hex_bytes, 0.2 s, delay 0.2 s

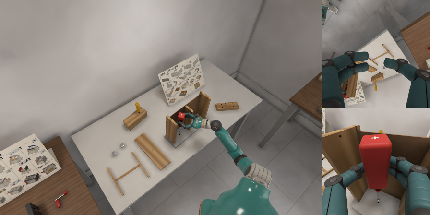R 121 1183 778, -89 25 37, 38 0 92, 35, tips 0 -26 144, 12 26 147, -12 26 146. L -188 1067 121, -7 93 35, -99 -10 4, 26, tips 0 22 130, 12 -21 130, -12 -21 131. Base. Camera 1403, -1 80 60, 100 2 0

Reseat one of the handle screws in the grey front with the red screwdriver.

7FC7FC7FB800800800D7F800800800800800800800800800800800800800800800CC8800800800800800800800800800800800800
